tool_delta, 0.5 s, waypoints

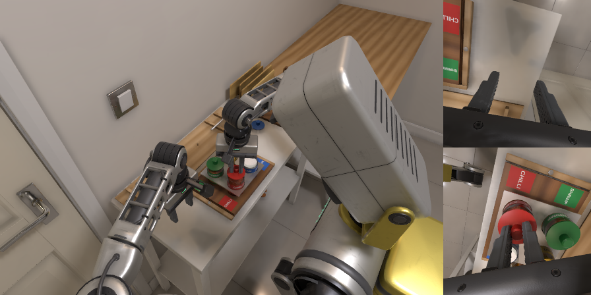R 32 653 535, 0 100 0, -100 0 10, 16. L -117 654 397, 0 100 0, -58 0 -81, 50. Base. Camera 777, -1 72 69, 100 2 0

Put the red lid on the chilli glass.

R499500511500500500484 L500500500 B500500500
